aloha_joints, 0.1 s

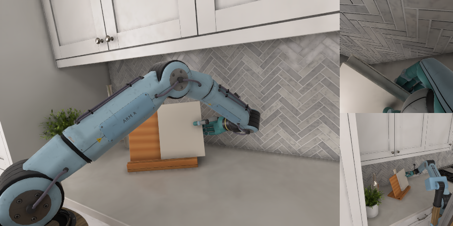R joints 23 58 -2 69 73 91 -25, 888 -121 1073, -38 92 -5, 88 35 -34, 22, tips 15 26 124, 21 64 126, 4 64 125, -12 64 122, -28 73 110. Torso joints 658. Camera 47 -578 1362, 79 56 -23, 55 -83 -11
[0.406, 1.014, -0.032, 1.210, 1.279, 1.583, -0.438, 0.23, 0.015, 0.026, 0.124, 0.021, 0.064, 0.126, 0.004, 0.064, 0.125, -0.012, 0.064, 0.122, -0.028, 0.073, 0.110, 0.658]

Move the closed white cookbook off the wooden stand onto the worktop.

[0.406, 1.014, -0.032, 1.210, 1.279, 1.584, -0.437, 0.18, 0.015, 0.030, 0.124, 0.021, 0.064, 0.125, 0.004, 0.065, 0.125, -0.012, 0.064, 0.121, -0.028, 0.069, 0.110, 0.658]
